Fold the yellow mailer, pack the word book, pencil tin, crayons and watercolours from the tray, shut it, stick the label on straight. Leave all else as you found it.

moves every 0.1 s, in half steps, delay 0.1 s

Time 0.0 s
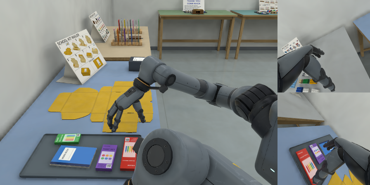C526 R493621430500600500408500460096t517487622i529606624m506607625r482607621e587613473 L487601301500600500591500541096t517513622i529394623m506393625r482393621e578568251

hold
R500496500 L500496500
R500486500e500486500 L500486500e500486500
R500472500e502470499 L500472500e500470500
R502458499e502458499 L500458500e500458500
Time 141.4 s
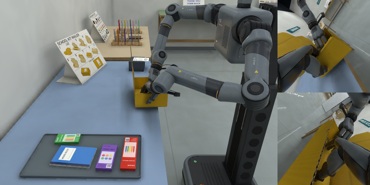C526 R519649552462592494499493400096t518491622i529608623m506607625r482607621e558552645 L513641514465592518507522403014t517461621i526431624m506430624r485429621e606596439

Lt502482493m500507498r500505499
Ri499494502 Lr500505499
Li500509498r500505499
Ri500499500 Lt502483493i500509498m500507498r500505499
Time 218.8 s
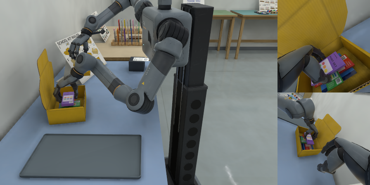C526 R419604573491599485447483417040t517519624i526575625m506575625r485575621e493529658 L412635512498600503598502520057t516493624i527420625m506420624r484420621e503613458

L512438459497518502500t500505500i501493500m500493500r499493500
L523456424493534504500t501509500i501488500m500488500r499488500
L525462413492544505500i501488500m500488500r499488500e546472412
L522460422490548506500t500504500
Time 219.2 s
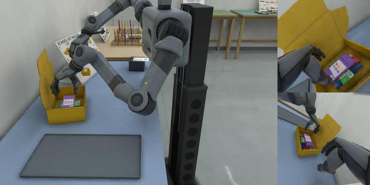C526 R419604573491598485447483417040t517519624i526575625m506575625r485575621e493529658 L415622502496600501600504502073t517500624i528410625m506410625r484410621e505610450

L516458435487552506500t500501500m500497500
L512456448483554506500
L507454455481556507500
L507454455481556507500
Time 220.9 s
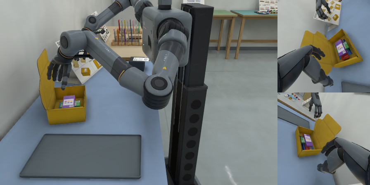C526 R419604573491599485447483417040t517519624i526575625m506575625r485575621e493529658 L420598473473595484552500415080t517502624i528405625m506405625r483405621e517583420

R495492492498498504500
R493488485497496507500
R491484482496496509500
R489482479495496510500
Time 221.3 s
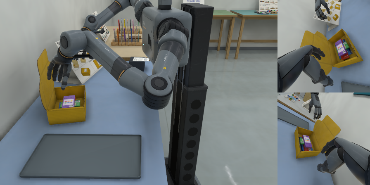C526 R418602571488598484449480416040t517519624i526575625m506575625r485575621e492529657 L420598473473595484552500415080t517502624i528405625m506405625r483405621e517583420

R484478475493496511500
R483476470494496513500e486500497
R481472467494496516500e483506496
R479470463493496519500
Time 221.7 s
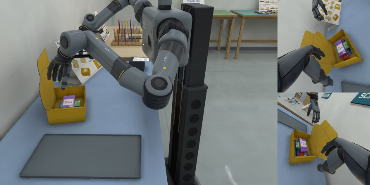C526 R414597565480596479454472416040t517519624i526575625m506575625r485575621e489528656 L420598473473595484552500415080t517502624i528405625m506405625r483405621e517584420

R473466461492498521500
R470464460493498523500
R470464460495498522500
R468466461496502524500
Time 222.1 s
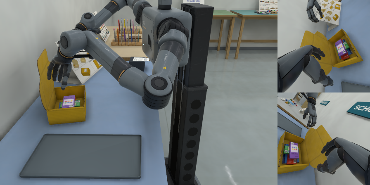C526 R408590556467591474461462416040t517519624i526575625m506575625r485575621e485529655 L420598473473595484552500415080t517502624i528405625m506405625r483405621e517583420

R469468463498504523500
R472472468500504519500e474522493
R473476472502506518500e476532496 L500500500
R478490481504508514500e477538498
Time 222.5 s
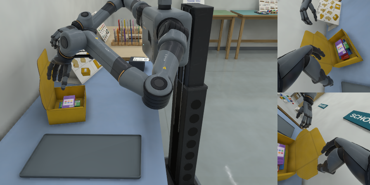C526 R400583548453584473466455418040t517519624i526575625m506575625r485575621e479532653 L420598473473595484552500415080t517502624i528405625m506405625r483405621e517583420

R480492487505508511500e480540498
R485500495509508506500e483540496
R489508502511508502500e488546500
R495514508512508497500e493550504
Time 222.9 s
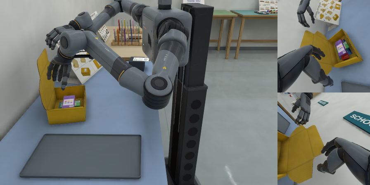C526 R396582546446581480464456418040t517519624i526575625m506575625r485575621e474540653 L420598473474595484552500415080t517502624i528405625m506405625r483405621e517584420

R502518515516506495500e498550504
R505520523517502494500e503550505
R507520526519500493500e505548504 Le500502500
R509520530521496492500e506550501
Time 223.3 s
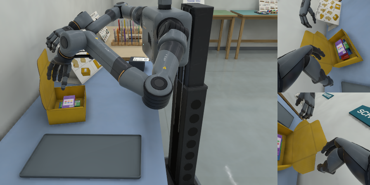C526 R396586549448585491459466415040t517519624i526575625m506575625r485575621e474551653 L420598473473595484552500415080t517502624i528405625m506405625r483405621e517583420

R513520532522492491500e508546502
R518520536520488490500e514542503
R523518535517486489500e517540504
R527516535516484488500e519542504
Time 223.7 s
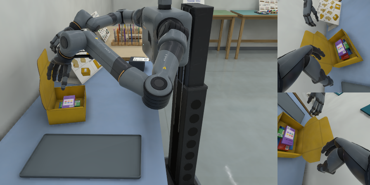C526 R399591557455589501463483409040t517519624i526575625m506575625r485575621e476561654 L420598473474595484552500415080t517502624i528405625m506405625r483405621e517584420

R528514532514482489500e518536503
R527512531511482491500e518530503
R526510526509482492500e519528504
R525508524507484493500e519522504
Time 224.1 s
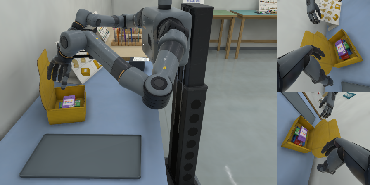C526 R405594565461592505474494404040t517519624i526575625m506575625r485575621e481568655 L420598473473595484552500415080t517502624i528405625m506405625r483405621e517584420

R521504522506486494500e515516502
R519504519504488495500e513514501
R515504512502490496500e507508500
R510502508502492496500e506508501
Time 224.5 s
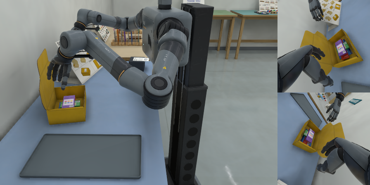C526 R410596569465594504485499401040t517519624i526575625m506575625r485575621e485573656 L420598473473595484552500415080t517502624i528405625m506405625r483405621e517583420

hold
R501500502
hold
hold
hold
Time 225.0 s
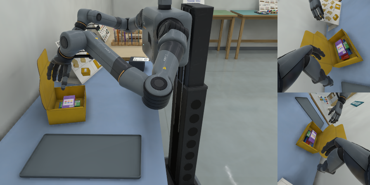C526 R411596571466594504489500401040t517519624i526575625m506575625r485575621e486574656 L420598473473595484552500415080t517502624i528405625m506405625r483405621e516584420

Li500499500
Lt500503500i500496500m500497500r500499500
Lt500507499i501492499m500493500r500495500
Lt500509498i501492499m500490500r499493500
Lt500508499i500496500m500491500r499493500
Li500497499r499494500
Lr500495500
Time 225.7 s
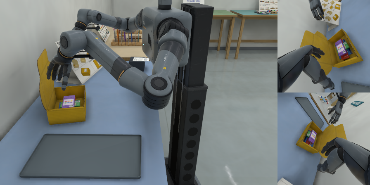C526 R411596571466594504489500401040t517519624i526575625m506575625r485575621e486574656 L420598473473595484552500415096t516511622i529396624m506395625r482398621e516584420

hold
Lt500495502i500499500m500501500r500501500
R494498490499482503500 L494498502498518501500t500490502i500504500m500507500r501507500
R482496476502458506500 L485496502496542505500t500486502i499509500m500512500r501511500
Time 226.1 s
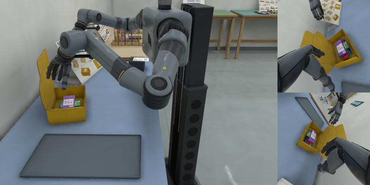C526 R411596571466594504489500401040t517519624i526575625m506575625r485575621e486574656 L420598473473595484552500415096t517512622i529398625m506393625r482394621e516584420

R472496468502444506500 L479494504497558507500t500489500i499511500m500512500r501511500
R470496467502442506500 L478494502497560507500t500490500i499510500m500512500r501511500
R471494469502442506500 L478492500495560508500t500490500i499510500m500512500r501511500
R473494472502440506500 L480492498494562506500t500487500i499510500m500512500r501511500
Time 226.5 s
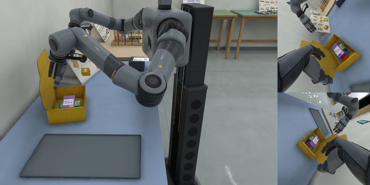C526 R406595564463592492525502403040t517519624i526575625m506575625r485575621e475575650 L416597474465594494517499401071t517496624i527410625m506408625r483407621e510582422

R474494474502440506500 L481492496494560506500t500489500i499510500m500512500r501511500
R469496474503440508500 L478492495495560508500t500500499i500499500m500501500r501506500
R467496474503442508500 L476494492497560507500t500495499i500503499m500502499r501506500
R465496475503442508500 L476494492496562505500t500499500i500505500m500504500r500503500
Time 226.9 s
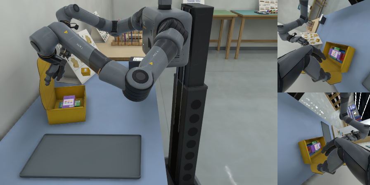C526 R400594558466591476565505425040t517519624i526575625m506575625r485575621e462576639 L411595474460592507471495404048t517485624i527420625m506421625r485421621e499579426

R464496478503442508500 L475494490494560506500t500496500i500505500m500505500r500503500
R464494478502442506500e447470432 L475492490495560508500t500499500i500501500m500501500e444458531
R466498479502446506500e452454440 L475496490495556508500t501490499i500505499m500502499e450442525
R468504480503456508500e463446450 L475502490494548506500t500501500i500501500m500501500e458438520
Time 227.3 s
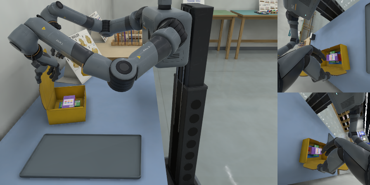C526 R393593552475590464592510461040t517519624i526575625m506575625r485575621e450572624 L406593472464590523431491428042t517482623i526424625m506424625r485424621e486572433

R475516483502474506500e477466465 L481514493496528505500t500501500e473458513
R484530486500496504500e492496484 L487530499498506504500e490488504
R492546491502514503500 L492544503497488502500
R497554492501528502500 L495552508498472501500
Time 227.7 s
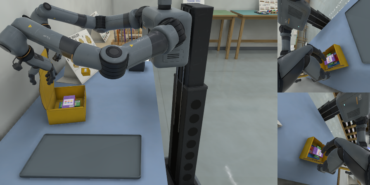C526 R387597548480589460597513481040t517519624i526575625m506575625r485575621e444565616 L401597471466590529418487445040t517481623i526425625m506424624r485424621e481563436

R504540491500540500500 L502540511500460500500
R511516491500550500500 L508516512500450500500
R516500492500554500500e530526543 L510500512500446500500
R519498493500554500500e529522541 L514496515501444502500e546520471
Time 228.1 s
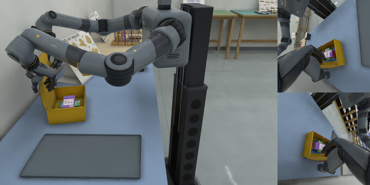C526 R387605546470590468588514455040t517519624i526575625m506575625r485575621e448571622 L401605473460590517436486424040t517481623i526425625m506424625r485424621e487569431

R518498491500554500500 L513498517500446500500
R519498488502554499500 L513500517501446497500
R519498485501554497500 L514498522501446497500
R521500482501554497500 L514498526501446497500
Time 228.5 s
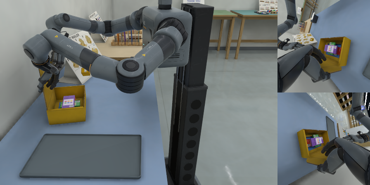C526 R391605545460590484562515423041t516517624i526575625m506575625r485575621e454574630 L403604476457590499472486405041t516483623i526425625m506425625r485424621e496572425

R524500478501550497500 L514498529501450497500
R524500475500546496500t502503499 L513498532501456497500t501497501r500500499
R523500466501536494500r500501500 L509498540500464496500t501496500
R522498456501526494500t501504499 L503498550501474494500
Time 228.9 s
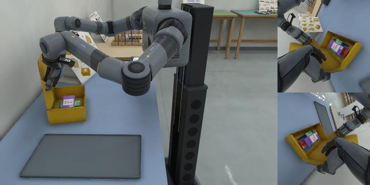C526 R396605541459591500530514405043t516516624i526575625m506575625r485575621e457575633 L407604481462591484509486401043t517485624i526425625m506425625r485425621e500573423

R515498453501514494500t501505500 L496498553501486494500t500494500
R510498456501506494500t500506500 L491498546501494494500t500494500r500500501
R504498469501500494500 L493498530501500494500t500493500
R502500489t499506500 L498498511t501493499
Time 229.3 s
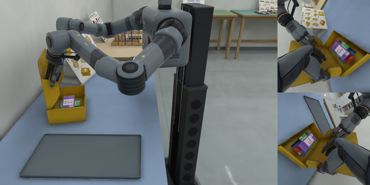C526 R399604532463593506517514402042t518516624i526575625m506575625r485575621e453576627 L406604491469593480521486403043t516484624i526425625m506425625r485425621e495574427

R500502514499492503500t499505499 L504500488499508503500
R496500538499484506500 L511502465499516506500t501494499
R490498551497472507500 L511500450500530507500
R486494552497460507500 L506494446500540507500
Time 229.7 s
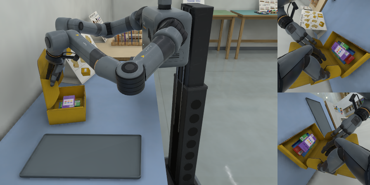C526 R399605534462592504523514404038t517521623i526575625m506575625r485575621e454576628 L407604488467592482515486402038t517479624i526425625m506425624r485425621e496574426

R485484543499450506500 L500484452499548506500t500499500
R487468532499446503500t500498501 L498470463499554503500t499502500
R492452524501446502500t500497501 L500454474500556500500t499504500
R496442519500446500500 L503444482500554500500
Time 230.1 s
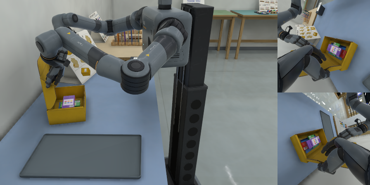C526 R396601543459591488555514417037t517521623i526575625m506575625r485575621e455573632 L408600479458591495481486403036t517478623i526425625m506425624r485425621e498571423

R498454511500460500500 L503454486500540500500
R499480503t500499500 L501480494
L500494500
hold
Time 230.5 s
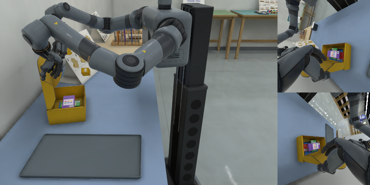C526 R395592545464590477575514436039t517519624i526575625m506575625r485575621e452569629 L408592477458591507455487412039t517481623i526425625m506425625r485425621e494567425

Rt500502500i500498500m500499500r500499500
R505486497497522492500t500501500i500499500r500495500 L507500489502482496500
R514466491494550480500t501509498i500495499m500497499 L516502473510456489500e546498471
R519454488493568474500t500503500i500497500m500497500r500498500 L522500464513442487500e560496464
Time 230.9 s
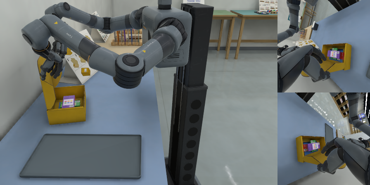C526 R396591545465591479571512431038t517520624i526573625m506575625r485574621e452569629 L408592476459591506460488409039t517481623i526425625m506425624r485425621e495567424

R520452487491572475500t500505500i500497500m500498500r500499500 L524500463515440486500e560492467
R519452488491572475500t499497501i500501501m500500501e515478528 L522500464516440488500e562492470
R518454491490572473500t500501500i500498500m500499500r500499500 L520502464515438486500
R515454490490570473500t500499500i500499500m500498500 L520502464515438486500
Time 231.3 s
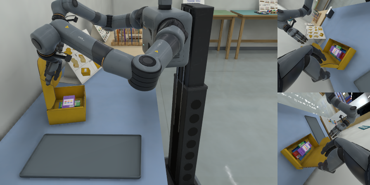C526 R400581543475596490527497404030t517524623i526570625m506572625r485571621e455565635 L413592468468595499503500400040t517481623i526425625m506425624r485425621e508566417

R515456490490570473500 L521502463515440486500
R513458483489572476500 L521500463515440486500
R507466474490574480500 L520500461513438487500
R494478461489572490500 L514502474509458492500
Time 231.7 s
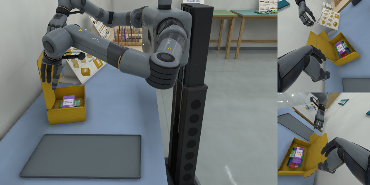C526 R404572540489599493472490404030t517524623i526569625m506570625r485570621e456560638 L418593460479598497548508413040t517481623i526425625m506425625r485425621e521562413

R482490445488574500500 L505500490505484497500
R470500431488576508500
R463506424490576511500 L497502499499500498500
R467510426492570510500
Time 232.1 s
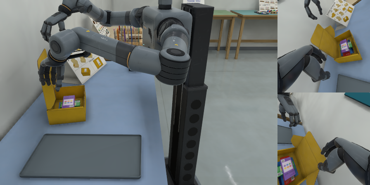C526 R400569529487599491426484435030t517523623i526569625m506570625r485570621e451560630 L420593456483599498564509424040t517481623i526425625m506425624r485425621e526559411

R474516436494560509500
R483526454495544508500
R490538473499526503500
R494546490501512497500
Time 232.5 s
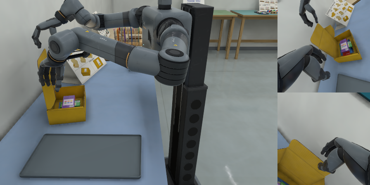C526 R394572516477597494406477474030t517523623i526569625m506570625r485570621e442562611 L420593456484599497565509424040t517481623i526425625m506425624r485425621e526559412

R496550498501504494500
R498536501
R500516500
L502500499
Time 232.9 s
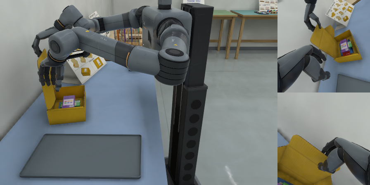C526 R393581514480598496404479479030t517523623i526569625m506570625r485570621e442565608 L420593456484599497564508424040t517481623i526425625m506425624r485425621e526559412

hold
Rt500501500i500498500m500499500r500499500
Rt500505500i499495500m500495500r500495500
Ri499495500
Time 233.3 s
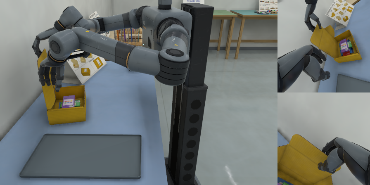C526 R393582514480598496404479479030t517524623i526569625m506570625r485570621e442566609 L420593456484599497564509424040t517481623i526425625m506425624r485425621e526559412

Rt500504500i499494500m500495500r500495500
Rt500504500i499494500m500495500r500495500
Rt500504500i499494500m500495500r500495500
Rt500504500i499494500m500495500r500495500
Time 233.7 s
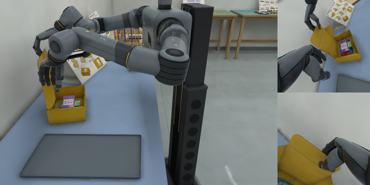C526 R393582514480598496404479479017t517529624i525562625m506564625r486564621e442566609 L420593456484599497564508424040t517481623i526425625m506425624r485425621e526559411

Rt500504500i499494500m500495500r500495500
Rt500504500i499493500m500495500r500495500
Rt500504500m500495500r500495500
Rt500504500i500496499m500495500r500495500
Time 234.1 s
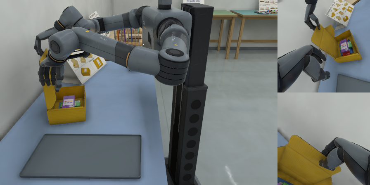C526 R393582514480598496404479479006t517534624i524555626m506557625r487557621e442566609 L420593456484599497564508424040t517481623i526425625m506425624r485425621e526559411

Rt500505500m500495500r500496500
Rt500506498i499493498m500498499r501493500
Rt502517493i499487495m500497497r500496499
Rt503526488i499482492m500494496r500495498
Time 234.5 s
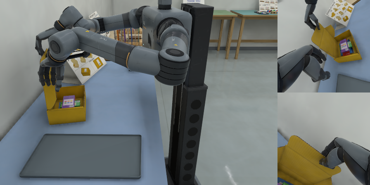C526 R393582514480598496404479479000t517536624i524552625m506553625r487553622e442566609 L420593456484599497564508424040t517481623i526425625m506425624r485425621e526559411

R507502503497500514500t504528487r500494497
R518504505492500536500i499483492m500494497r500495498e512514530
R526508507490500547500e515518535
R528510506489500550500i499482492
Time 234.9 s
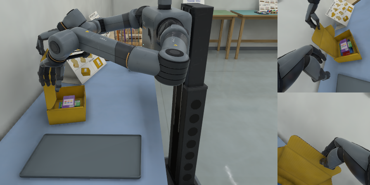C526 R394582514468594493408467480000t517538623i524551625m506552624r487552622e443567612 L420593456484599498564509424040t517481623i526425625m506425625r485425621e526559411

R523516507490500551500r500494497
R520520506490500551500
R517526504490500551500
R514530503490500551500e514530508
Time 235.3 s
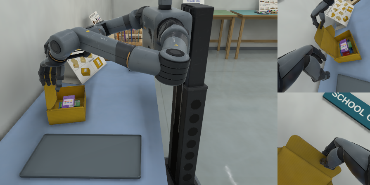C526 R399583516436575486427434484000t517538623i524552625m506552624r487552622e447573617 L420593456484599497564509424040t517481623i526425625m506425624r485425621e526559411

R511538502489500550500e513530501
R507544503489500550500e511530495
R504550502489500550500e509532487
R501556502491500549500e507534477
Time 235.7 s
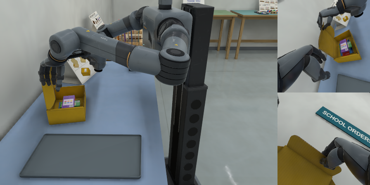C526 R402587516412544481457410491000t517538623i524552625m506552624r487552622e450579618 L421593456484599497564509424040t517481623i526425625m506425624r485425621e526559411

R498556501491500541500e506532472
R496552500493500533500
R494540502495500522500
R494528502499500513500
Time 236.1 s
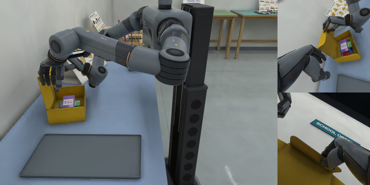C526 R402595516403513479487401498000t517538623i524552625m506552624r487551621e451586612 L420593456484599497564509424040t517481623i526425625m506425624r485425621e526559411

Rm500495498
R496510500
hold
hold
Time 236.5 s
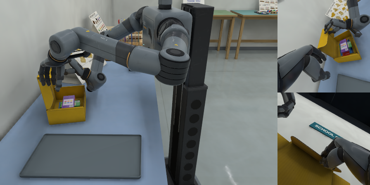C526 R402597516402506479494400498000t517537623i524552625m506552624r487551621e451587610 L420593456484599497564509424040t517481623i526425625m506425624r485425621e526559411

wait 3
L496502498
hold
hold
R497500499500500500500 L498500501
hold
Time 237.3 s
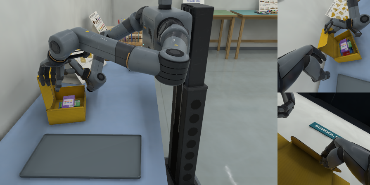C526 R402597516402506479494400498000t517537623i524552625m506552624r487551621e451587610 L420593456484599497564509424040t517481623i526425625m506425624r485425621e526559412

R497504499
hold
hold
R498508501501500497500t503514495i499490496m500498499r500498499 L473504517503482493500
R498510501500500493500t500501500i500499500m500499500r500499500 L449508535504464488500
